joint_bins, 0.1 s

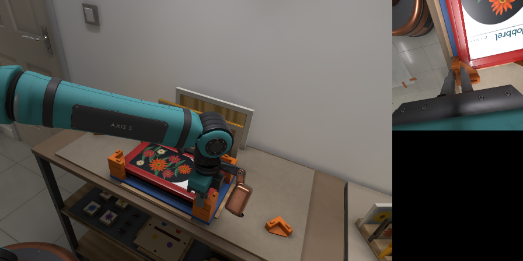R joints 55 4 102 0 74 37, 422 -511 98, 0 0 -100, 100 -4 0, 14. Camera -10 -648 645, 76 31 -57, 42 -90 8

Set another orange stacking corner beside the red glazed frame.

128 128 128 128 128 128 67
